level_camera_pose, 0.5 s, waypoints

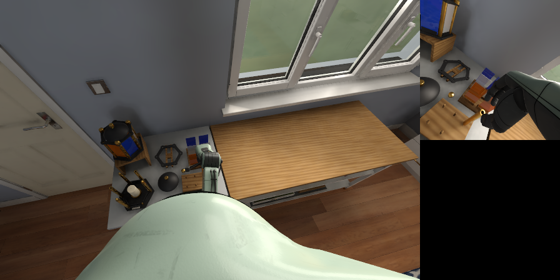R -45 837 441, -1 100 1, -22 -1 98, 31, tips 19 31 149, 31 81 150, 8 81 150, -13 48 80. Base. Camera 1787, 0 82 57, 100 0 0
R489709360499600501478499598031t500500500i500500500m500500500r500500500 B500500500

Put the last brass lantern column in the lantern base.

R490722360500600501478499598031
